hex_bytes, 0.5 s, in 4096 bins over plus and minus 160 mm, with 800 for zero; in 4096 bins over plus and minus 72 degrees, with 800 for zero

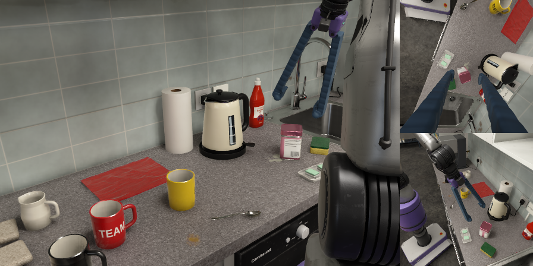R 304 342 1084, -12 92 38, -81 -31 49, 108. Camera 1489, -1 38 93, 100 3 0

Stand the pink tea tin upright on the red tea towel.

7398FFAB39137685B76E9
